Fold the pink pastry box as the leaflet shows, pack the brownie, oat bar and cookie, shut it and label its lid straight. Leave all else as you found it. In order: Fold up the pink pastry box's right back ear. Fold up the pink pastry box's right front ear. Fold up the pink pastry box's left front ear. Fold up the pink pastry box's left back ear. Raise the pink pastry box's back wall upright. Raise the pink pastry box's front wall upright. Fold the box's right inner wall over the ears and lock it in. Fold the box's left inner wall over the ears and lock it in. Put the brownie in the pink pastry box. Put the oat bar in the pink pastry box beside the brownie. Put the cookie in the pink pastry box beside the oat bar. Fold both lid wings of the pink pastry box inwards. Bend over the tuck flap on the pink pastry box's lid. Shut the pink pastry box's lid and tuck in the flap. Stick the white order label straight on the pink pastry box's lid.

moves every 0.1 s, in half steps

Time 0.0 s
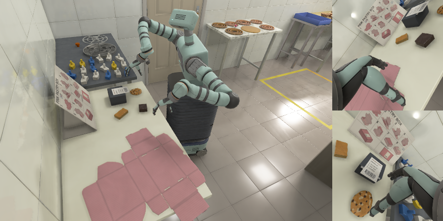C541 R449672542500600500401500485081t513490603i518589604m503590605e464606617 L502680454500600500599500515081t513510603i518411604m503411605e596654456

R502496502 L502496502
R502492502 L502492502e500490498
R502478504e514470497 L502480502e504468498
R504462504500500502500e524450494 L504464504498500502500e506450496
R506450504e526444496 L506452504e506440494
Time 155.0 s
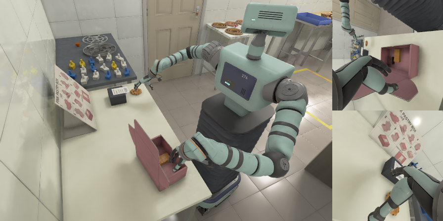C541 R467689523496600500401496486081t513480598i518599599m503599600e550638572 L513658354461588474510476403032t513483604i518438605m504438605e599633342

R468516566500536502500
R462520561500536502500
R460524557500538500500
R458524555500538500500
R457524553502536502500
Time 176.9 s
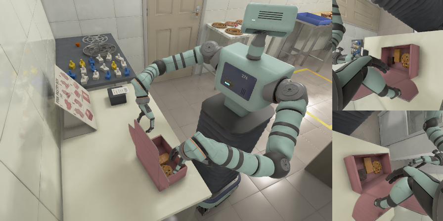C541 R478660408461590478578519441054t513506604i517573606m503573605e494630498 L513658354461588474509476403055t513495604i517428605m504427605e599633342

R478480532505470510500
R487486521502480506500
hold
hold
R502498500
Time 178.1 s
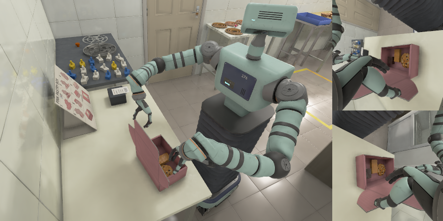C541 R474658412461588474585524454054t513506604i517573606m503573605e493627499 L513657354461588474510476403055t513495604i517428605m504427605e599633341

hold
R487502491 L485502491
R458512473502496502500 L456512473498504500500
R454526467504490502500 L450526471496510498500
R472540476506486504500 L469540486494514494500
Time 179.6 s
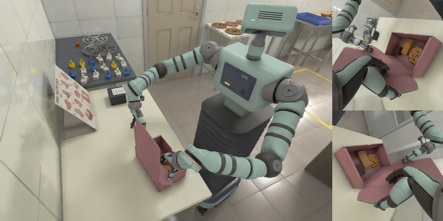C541 R470667405469593479564504423056t511504604i517573606m504573605e496634496 L505667353469593479547495412056t511496604i517428605m504426605e598639346

R514492499493534486500t502502501 L505492512516466501500
R514492497495534484500m498500501 L505492512516466499500t502498500m498500500
R514494497497534484500 L503494514516466497500
R514494497497534484500t502508500i500496500m499498500 L501494516516466497500t503498501
R516494495499534484500t502514499i500492500m500496499 L501494516516466495500t503498501m499499501
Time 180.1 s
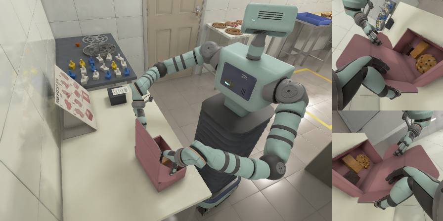C541 R474666404477596485535494407053t511506605i517572606m503571606e496636500 L505666356477596484573506432054t512494604i517428605m503429605e601642345

R517494491501534484500t502516499i500491500m500496499 L499494518516466493500m499498501
R519494485501534484500t501507500i500497500m500499500 L496494524514466493500m499497501
R525496478503534482500t501495500i500504500m500501500 L490496531513466491500e479504513
R530498468505524484500t501488500i500508500m500505501 L480498537513476489500t503500500m499497500
R531496458505510490500t502489499m500504500 L471498544509490489500m499497500
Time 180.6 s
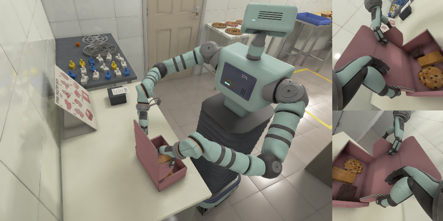C541 R479666399489599492505493400049t511508605i517569606m504570605e496635496 L503666363489599493590507456053t512494605i517428605m503428606e598642347

R525496456502508496500t503493500m500504500 L469496540504490498500m500496500
R514494463492520507500t504497500 L472494528497480510500
R509494477489520511500t504501500 L483494515495480514500
R505494492492510507500t503503500 L494494506497490508500m500498499
Rt503504500 Lm500499499
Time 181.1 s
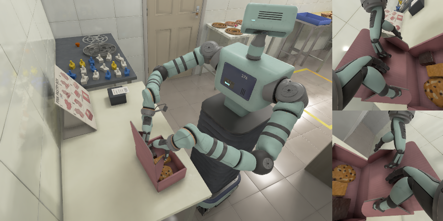C541 R483665391486598490493489401060t513500604i517572606m504573605e497636490 L497665369486598490594511468056t513495605i517428605m503425606e593643351

Rt502505500
Lt501498499
R502498502t502503501i500502500m500501500 Lt501499499i500498500m500499500
R499498516502492502500t501501501i500503500m500502500 L516498495498508500500t501501499i500497500m500497500
R497500538506478502500 L537500481496522498500t501501500
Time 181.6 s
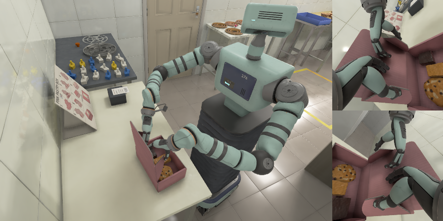C541 R482665392485598490496489401059t514503604i517574606m504574605e497636491 L498665369485598490593511465058t514496604i517426605m503424605e595643350

R488500553506470504500 L546502465496532496500m500499500
R474500556506466504500 L545502451496536496500m500501500
R476500564506472502500 L551498452496528496500t499500500
R489500573504480502500t499501500 L566496468498518496500
R510512565500482498500t498500500 L559484488502500500500
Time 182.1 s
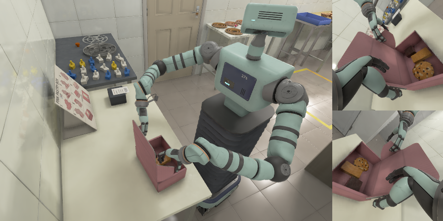C541 R477666408485598491522495403059t514504605i517575606m504575605e495633505 L512666358485598490581506442060t514497604i517425605m503424605e606641342

R531530548495480492500 L536466504508482503500
R540546531495476488500 L515456511512472505500e516500495
R540558521495472486500 L503452512513468507500
R539560515493470484500 L499452512513468507500
R541560513493470484500 L499450514513468507500
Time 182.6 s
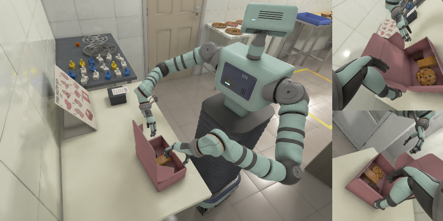C541 R488680417499599484544486411059t513503605i517575606m504575605e500643512 L516655360481598496592516464060t513497604i517425605m503424605e612641340

R533544510495478490500 L499448514513468509500
R516516507498490496500 L499450514513468509500
L493454515511468507500
L487458513509468507500
R500498500 L477464512506466506500
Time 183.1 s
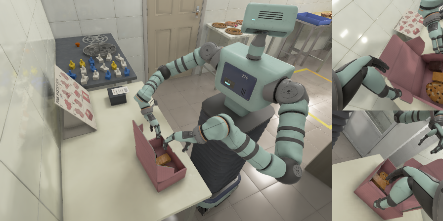C541 R492686418505598481552481416059t513503605i517575606m504575605e502647512 L514642364475597499597525496060t513497604i517425605m503424605e609637339

L469468512502466504500
L463470513500466504500
L457472513498464504500
L453474511498464504500
L451474511498464504500
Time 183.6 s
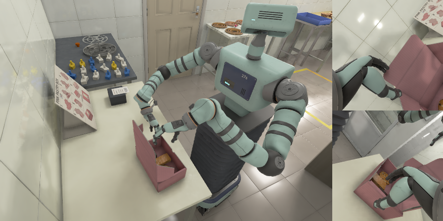C541 R492686418505598482552482416059t513503605i517575606m504575605e502647511 L502635366473596491591528529060t513497604i517425605m503424605e594633345

L453476511498466504500
L453476509498466504500
L466482506498474502500
L486490505
R504496500 L500496502500498502500
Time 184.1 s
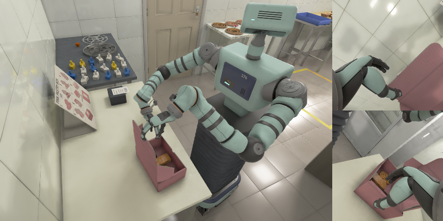C541 R491686418505598481551481416059t513503605i517575606m504575605e502647511 L491631368474595484581530550060t513497604i517425605m503424605e580628354

hold
hold
hold
R502522498500502500500t500502500i500498500m500497500 L498514500t499495500i500505500m500504500
R504546496502502500500t500503500i500496500m500495500 L494532498t499493500i500506500m500505500
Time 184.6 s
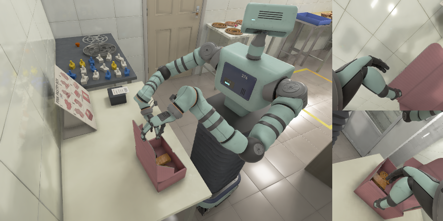C541 R492688418505598481551481416059t513504605i517575606m504575605e503648511 L491632368474595484581531550058t513496604i517426605m503425605e581629354

R506552496502502502500m500495500 L494538496t500493500i500506500m500505500
R506552496502504502500t500503500i500496500m500495500 L494538496t500494500i500506500m500505500
R506552496t500503500i500496500m500495500 L492538499t500495500i500505500m500505500
R506548496500502502500t500503500i500496500m500495500 L494536498t500496500i500505500m500505500
R504528498500502502500t500503500i500496500m500495500 L498520500t500496500i500505500m500505500
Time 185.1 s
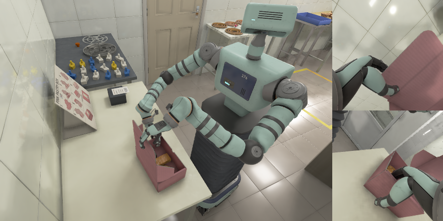C541 R493703416504598483549483415047t513508605i517568606m504567605e507654508 L488643367474595484581531550040t513487604i517435605m503433605e582634355

R502506500t500503500i500495500m500495500 Lm500505500
Rt500504500i500495500m500495500 Lt500496500i501504500m500505500
Rt500504500i500494500m500495500 Li501504500m500504500
Rt500504500i500494500m500495500 Lt500497500i500504500m500504500
Rt500505500i500494500m500495500 Lt500497500i500504500m500504500
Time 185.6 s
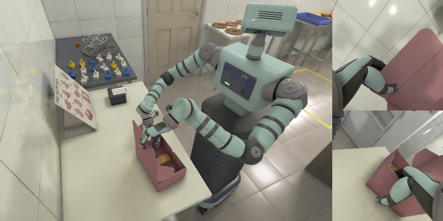C541 R493704416504598483549483414034t513513605i517560606m504559605e508655508 L488644367474595484581531550029t513482604i518442605m503440605e582634355

Rt500505500i500494500m500495500 Lt500497500i500504500m500504500
Rt500505500i500494500m500495500 Lt500497500i500504500m500504500
Rt500506500i501494500m500495500 Lt500497500i500504500m500504500
Rt500506500i501493500m500495500 Lt500497500i500504500m500504500
R502496500t500506500i500493500m500495500 Lt500497500i500504500m500504500
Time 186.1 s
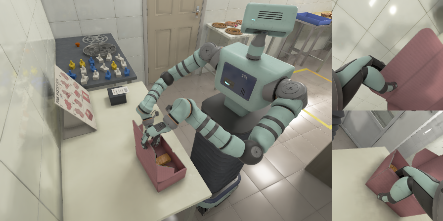C541 R493704416504598483549483414018t513521605i518551606m504552606e508655508 L488644367474595484581531550018t513478604i518448605m503446605e582634355

Rt500506500i500493500m500500499 Lt500496500i500504500m500505500
R502496500t500506499i500499499m500501499 Li500504500m500505500
Rt500506500m500502500 Lt500496500i500505500m500505500
Rt500506500 Lt500496500i500505500m500505500
Rt500505499i499494499m500499500 Li500505500m500505500
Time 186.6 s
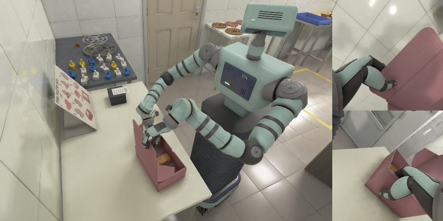C541 R492704416504598483549483414009t513528605i518549605m504552605e508655507 L488644367474595484581531550006t513473604i518454605m503454605e582634355

Rt501515494i499485495m500495498 Lt499496500i500504500m500505500
Rt503525487i498478490m500491496 Lt499496500m500503500
Rt504528485i498478489m500491496 Lt499500500m500501499
Rt504529485i497477488m500491496 Lt501489496i499509496m500503498
Lt503477490i498516492m501507496
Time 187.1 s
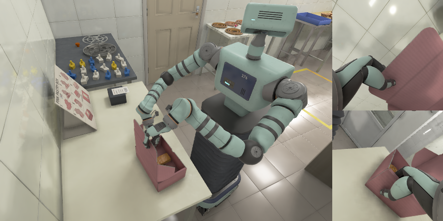C541 R492704416504598483549483414004t513531604i518546606m503548604e508655507 L488644367474595484581531550000t513471604i518458605m503458605e582634355

Lt504470484i498519489m501509495
Lt504471485m501509495
Li498519490m500510495
hold
hold
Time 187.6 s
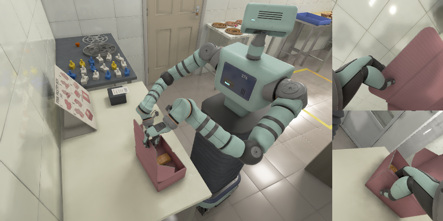C541 R493704416504598483549483414004t513531604i518546606m503548604e508655507 L488644367474595484581531550000t513469604i517459605m507459605e582634355

L504494500
hold
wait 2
R502502500 Lm498510494
R502508502
R504512502
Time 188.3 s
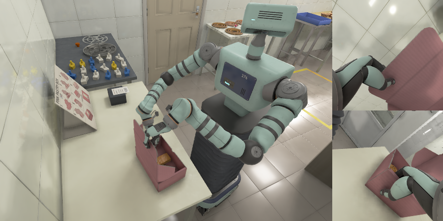C541 R492704416504598483549483414004t512531604i518546606m503548604e508655507 L488644367474595484581531550000t513469604i517459605m502459605e582634355

Lt505472485m502508495
R502512502
hold
Lm500509494
hold
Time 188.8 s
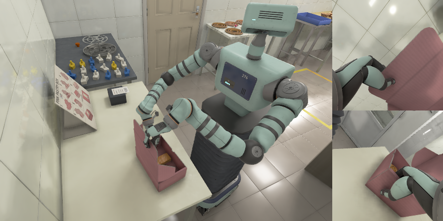C541 R493705416504598482549483414003t512531604i518546606m503548604e508655507 L488644367474595484581531550000t513469604i517459605m504459605e582634355

L502496500498500502500
R502514502 L504498502491500513500m502508496
L508500503484502525500
L510502505480502531500
L508502505480500531500
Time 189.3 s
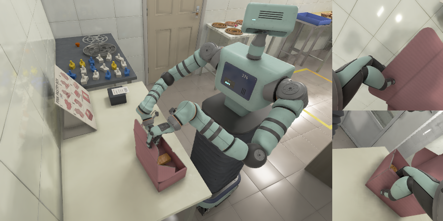C541 R493705416503598482549483414003t512531604i518546606m503548604e508655507 L489644368459588475575548546000t513469604i517459605m502459605e587639353

L506504506480500531500
R502514502 L504506506480500531500e524520492
L504508504480500533500
L504510502480500533500
L504510502478500532500
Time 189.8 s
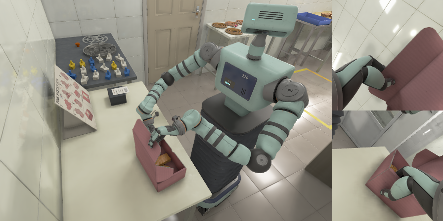C541 R493705416503598482549483414003t512531604i518546606m503548604e508655507 L490645369437567461557575535000t513470604i517460605m502459605e593645353

L502512500478500534500
L500518498480500533500e510516505
L498522498480500531500
L491534493480500529500
L481550487484500527500
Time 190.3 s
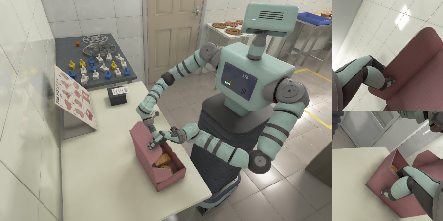C541 R493705416503598482549483414003t512531604i518546606m503548604e508655507 L490649368421537451532593519000t513468603i517459605m501458605e595651355

L471560482489500519500t504473486m503509494
L462564476493500511500
L458560473
L466548476502500498500
L504506500511498487500t504473486i498521489m503513493e507494487
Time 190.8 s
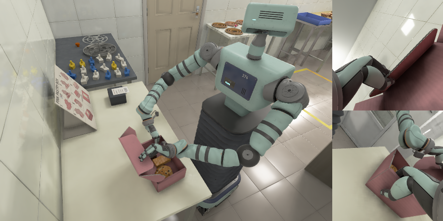C541 R493705416503598482549483414003t512531604i518546606m503548604e508655507 L480662363417524449521597512000t513468603i518457606m501456605e588653364

L544458525516498475500
L563436538518500471500
L561436536516500473500e536494466
L536460522511500483500
L511486507
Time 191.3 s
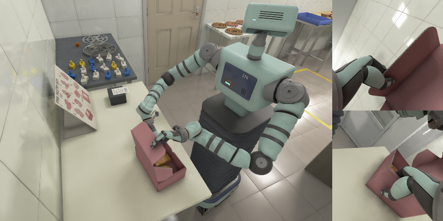C541 R493705416504598482549483414003t512531604i518546606m503548604e508655507 L493650371425546453540589524000t513469604i517459605m505459604e597652354

hold
hold
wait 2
L496500500
hold
L498500500
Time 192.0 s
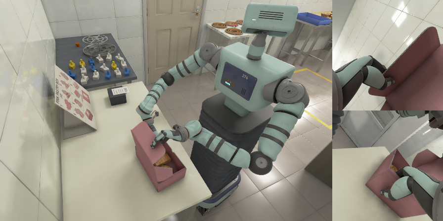C541 R493705416503598482549483414003t512531604i518546606m503548604e508655507 L493650370425547453540589524000t513469604i517459605m505459605e597651355

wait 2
Lt503476488i498516492m499509495
Lt501489496i499507497m499504498
Lt500501500i499500500m501500500
Lt500501500i500499500m501499500
Lt500501500i500499500m501498500
Lt500501499i500497500m500498499
Lt500504500i500495500m500495500
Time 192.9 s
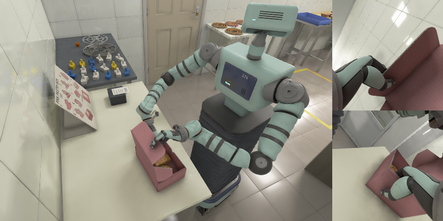C541 R493705416504598482549483414003t512531604i518546606m503548604e508655507 L493650370425547453540588524003t513471604i517456605m506456605e597651355

Lt500510500i500485499m500488500
Lt500514501i500481500m499487500
Lt500517500i500481500m499486500
Lt500517500i500483500m499484500
Lt500511500m499485501
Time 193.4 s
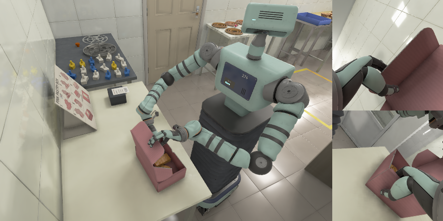C541 R493705416504598482549483414003t512531604i518546606m503548604e508655507 L493650370425547453540588524042t513490604i517433605m505437605e597651355

Lt500504500
Lm499495500
hold
hold
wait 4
L502496500
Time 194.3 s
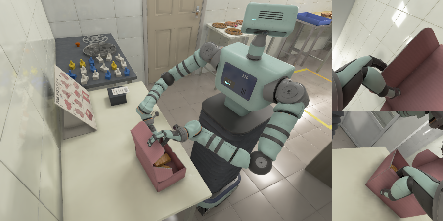C541 R493705416504598482549483414003t512531604i518546606m503548604e508655507 L493650370425547453540588524055t513494604i517427605m503427605e597651355

L514488499502500498500
L530480498504500494500
L540474497505500492500
L540474497505500492500
L526482498
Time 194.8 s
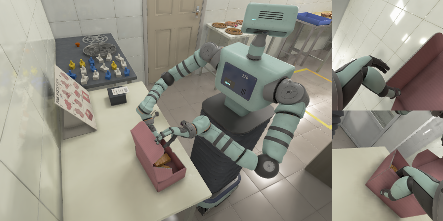C541 R493705416503598482549483414003t512531604i518546606m503548604e508655507 L501645370428553455545585527055t513494604i517427605m503427605e602652351

hold
hold
R502510502t504525488i498481491m501493497 L517496487507506487500e516482477
R502506502t501511496i499492497m501497499 L538496475514512473500e537466455
R502504502t500499500i499500500m499500500 L546494471516512469500e543460453
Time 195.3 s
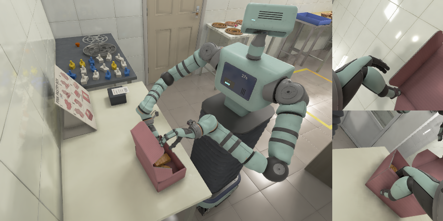C541 R492704416504598483549483414005t512530604i518547606m503549604e508655507 L507645367433565463557576530055t513494604i517427605m503427605e607648346

R502500502t500499500i500501500m499501500 L546494471516512469500
R502498502t500499500i500501500m500502500 L542496473516514467500
R502488504t500498500i500502500m500502500 L536498472516514467500
R502450504t500496500i500505500m500504500 L528502468514514467500
R500412506500500498500t500490500i500513498m500510500 L520508469514516469500
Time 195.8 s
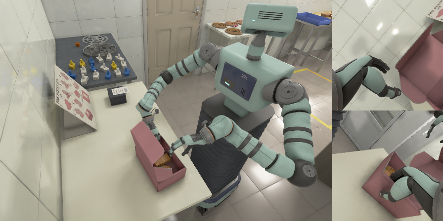C541 R493697416504598483549483414014t512526604i518552606m502553604e506653509 L517646359453586481581551529055t513494604i517427605m503427605e618634335

R495410510502506496500t501486501i500516499m501515501 L512512467514516469500
R489424515503514492500t501483500i500517499m501516501 L504514464512516467500
R479444519507522485500t500486500i500513500m501514500 L499516462512516467500
R476460524509528483500t500491500m500508500 L497518462512518469500
R474464526509530483500 L494520464514518469500
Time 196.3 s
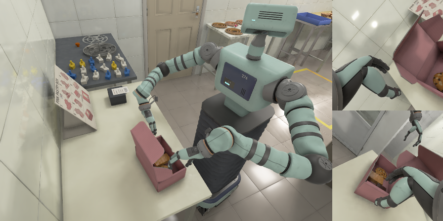C541 R488681421511599487530484406054t513507605i518572605m503573605e501643515 L518652349479598498596521519055t513494604i517427605m503427605e620620331

R474466526509530483500 L494518466514516469500
R474466526509530483500 L492516470514516477500
R472466524509532483500 L490516477515516487500
R471468518507532484500 L491514483518512505500
R471470510503530484500 L491512487523510520500
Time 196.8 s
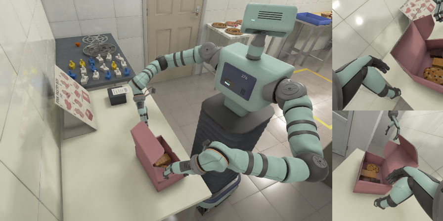C541 R480672427524596489498489401055t513505605i518573605m503573605e498635521 L515657342490598516599509507055t513494604i517427605m503427605e616619331

R468472500493528484500 L491514487524508526500
R465474490481524489500 L487514487524508526500
R463476482475524492500 L485514489526508526500
R462480478473526490500 L485514489526506528500
R462482476475526490500 L485514489524506528500
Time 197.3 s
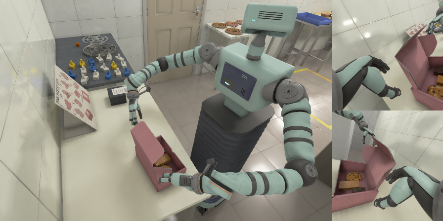C541 R469666422530589465472473408055t513505605i518573605m503573605e499637521 L510661339468586540594533505055t513494604i517427605m503427605e618633335

R462482476475524492500 L487514491522506527500
R464480476473524492500 L494508496513504517500
R466482478475524492500 L500502500504502506500
R481488487486516495500
R496494496
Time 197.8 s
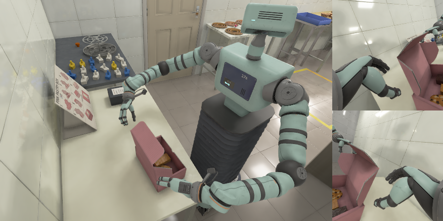C541 R461662416527578444454460421055t513505605i518573605m503573605e501643518 L508662338461578549591541506055t513494604i517427605m503427605e616641339

L502496502
hold
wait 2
L502496504
L504494504
hold
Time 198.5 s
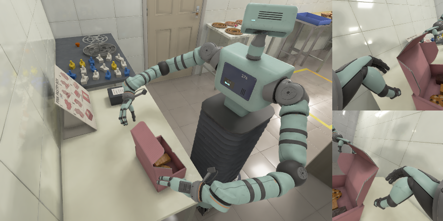C541 R461662416527579444454460421055t513505605i518573605m503573605e501643518 L508662339461579548591541506055t513494604i517427605m503427605e616641339

hold
hold
R512496475 L482496523
R523496448 L463496545
R526496440 L459496549
R528496444 L463496551
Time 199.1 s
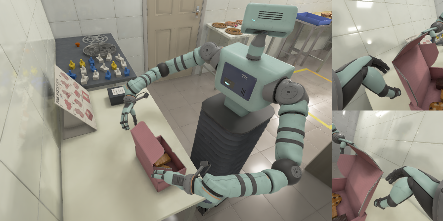C541 R464662407527579444454460421055t513505605i518573605m503573605e500643512 L502662346462579549591541506055t513494604i517427605m503427605e611641340

R535498452 L471498552
R539498457 L480498553
R544502465 L488502553e488496503
R547508477500500502500 L497508550498500500500e496498500
R544514495500500506500 L515514539494500500500
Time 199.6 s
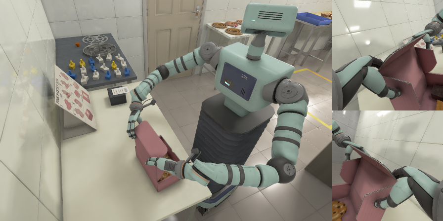C541 R475663396527579445454460421056t512505604i518573605m503573605e500644507 L497663360462579548591541505055t512495604i517427605m503427605e607640341

R541520511503500508500 L528520530492498503500
R539522517503500510500t502502500 L532522528490498503500
R537524518503502510500 L532524528488500503500t502499501
R535528516501502514500 L530526526488500505500
R533528514497500518500 L528528522487498509500
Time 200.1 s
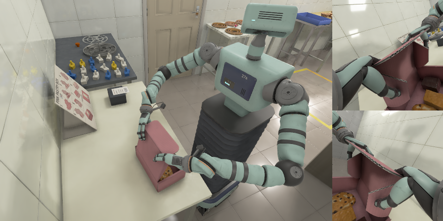C541 R484670400518582446458457420055t512506604i518574605m503573605e504649513 L504670367459582539590544502055t512495605i517427605m503427605e615643340

R531528512493500518500t502501500 L525528520485498515500
R529530510491502521500 L523528520485500517500t502499500
R527532508491502521500i500498501 L519532521487500517500
R524530506493500518500 L515530519487500515500i501500500
R516518503495500510500t503501500 L509518513493500509500
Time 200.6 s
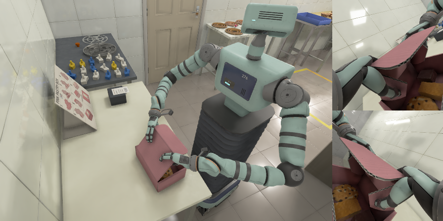C541 R491678402502580440467444424055t512506604i518574606m503573605e514660518 L510679371447580528582556496055t512495605i517427605m503427605e624653345

Ri500497500 L503506508498500504500
hold
Rt503500501 Li500501501
Ri500497500 Lt503498500
L504496496t503503500i500497501m500496500
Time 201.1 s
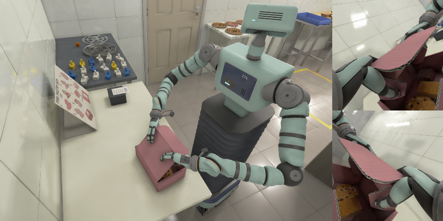C541 R492679402501579439467442425056t513505605i517573605m503573605e515661518 L510679372445579527581558495056t512495605i518426606m503427605e624655346

L516492475t503510500i500490500m500490500
Rt500505500i500496500m500498500 L527482458500498496500t502513499i500489499m500488500
Rt499512499i500492500m500496499 L527460458501498488500t501512498m500492500
Rt500520498i500487499m500493499 L520442471503498478500t501508498
Rt500515498m500495499 L511434485502496470500t499502500i500499500
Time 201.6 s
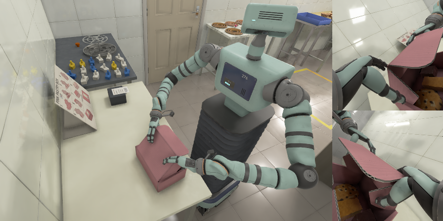C541 R492679402501579439467443425046t513513605i517572605m503569604e515661518 L515672363452584527586550497081t515510603i518415605m503415605e628644338

Rt500509499i500487499m500494500 L506436498502492466500t498498501
R500500502t499501500i500490500m500497500 L503454508502486468500t498496501
Rt499498500i500493500m500499500 L499472512498482470500t499497501
Rt499497500i500494500 L497480514496480470500
Rt500497500i500495500m500501500 L497482516496478470500
